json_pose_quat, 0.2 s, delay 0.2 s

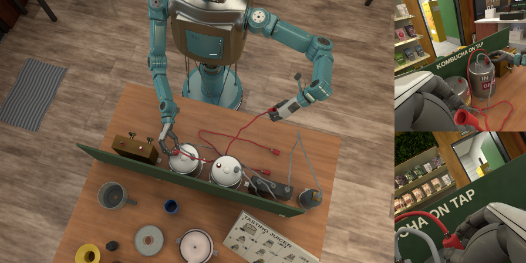R 709 23 986, 57 79 -24, 82 -54 19, 16, tips 24 36 123, 23 69 126, 4 66 126. L 459 405 1143, -17 -47 -87, -94 35 0, 17, tips 15 -28 124, 20 -61 126, 4 -59 125. Base. Camera 1039 300 2409, -30 -14 -94, -29 96 -5
{"right": {"position": [0.709, 0.023, 0.986], "rotation": [0.226, -0.664, -0.423, -0.574], "gripper": 0.016, "thumb": [0.024, 0.036, 0.123], "index": [0.023, 0.069, 0.126], "middle": [0.004, 0.066, 0.126]}, "left": {"position": [0.459, 0.405, 1.143], "rotation": [0.212, 0.553, -0.792, 0.147], "gripper": 0.017, "thumb": [0.015, -0.028, 0.124], "index": [0.020, -0.061, 0.126], "middle": [0.004, -0.059, 0.125]}, "base": [0.000, 0.000, 0.000]}

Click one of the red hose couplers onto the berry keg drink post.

{"right": {"position": [0.709, 0.024, 0.991], "rotation": [0.231, -0.673, -0.424, -0.561], "gripper": 0.001, "thumb": [0.023, 0.079, 0.095], "index": [0.019, 0.030, 0.108], "middle": [0.005, 0.045, 0.116]}, "left": {"position": [0.461, 0.406, 1.143], "rotation": [0.213, 0.553, -0.792, 0.147], "gripper": 0.002, "thumb": [0.017, -0.046, 0.119], "index": [0.020, -0.046, 0.120], "middle": [0.004, -0.057, 0.124]}}
